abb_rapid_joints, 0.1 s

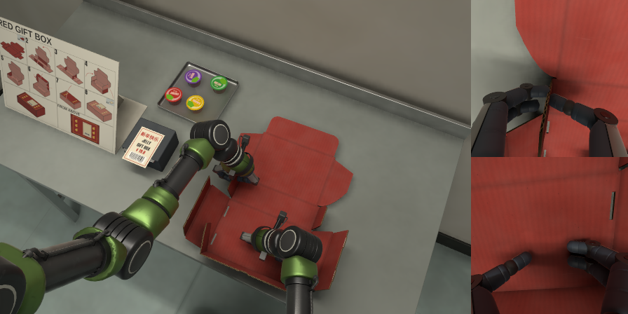R joints -19 -2 84 40 -68 94, 444 -28 4, 11 1 -99, 3 -100 -1, 48, tips 0 -33 129, 12 32 131, -12 32 130. L joints -4 20 61 38 -77 87, 588 128 29, 5 4 -100, 3 -100 -4, 4, tips 0 7 128, 12 -8 130, -12 -21 129. Torso joints 763. Base. Camera 145 -101 1147, 40 21 -89, 42 -91 -2
T_ROB_R: MoveAbsJ [-19.1,-1.5,83.7,39.9,-67.9,94.5], vmax, fine, tool0;
T_ROB_R: g_MoveTo 48.0;
T_ROB_R: Set_thumb [0.0,-33.2,129.4];
T_ROB_R: Set_index [11.5,31.8,130.5];
T_ROB_R: Set_middle [-11.5,32.0,130.0];
T_ROB_L: MoveAbsJ [-3.6,20.0,61.0,38.4,-77.4,86.9], vmax, fine, tool0;
T_ROB_L: g_MoveTo 4.0;
T_ROB_L: Set_thumb [0.0,6.6,127.7];
T_ROB_L: Set_index [11.5,-8.2,130.2];
T_ROB_L: Set_middle [-11.5,-20.7,128.6];
Set_torso [763.1];
Set_base [0.0,0.0,0.0];

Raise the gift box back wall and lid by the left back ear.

T_ROB_R: MoveAbsJ [-19.0,-1.4,81.3,40.1,-66.4,92.9], vmax, fine, tool0;
T_ROB_R: g_MoveTo 65.2;
T_ROB_R: Set_thumb [0.0,-40.7,132.6];
T_ROB_R: Set_index [11.5,31.7,130.8];
T_ROB_R: Set_middle [-11.5,50.5,136.2];
T_ROB_L: MoveAbsJ [-7.6,15.1,71.3,29.5,-76.5,93.1], vmax, fine, tool0;
T_ROB_L: g_MoveTo 0.0;
T_ROB_L: Set_thumb [0.0,-3.0,121.1];
T_ROB_L: Set_index [11.5,1.2,125.2];
T_ROB_L: Set_middle [-11.5,-15.7,126.7];
Set_torso [762.0];
Set_base [0.0,-0.1,0.0];
